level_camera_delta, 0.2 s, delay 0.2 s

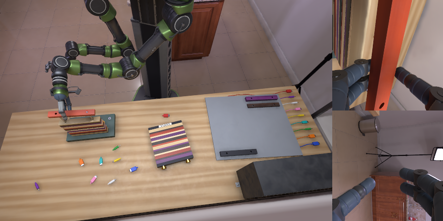R -769 956 807, -90 26 -36, -24 -97 -10, 34, tips 0 -26 146, 12 25 146, -12 25 146. L -482 789 397, -1 77 -64, 24 -62 -75, 18, tips 0 18 145, 12 -17 147, -12 -17 147. Base. Camera 1923, 0 88 47, 100 0 0

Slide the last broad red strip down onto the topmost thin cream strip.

R500500500500500500499t500500499i500499500m500499500 L500507500500500500499t500500500m500502499 B500500500
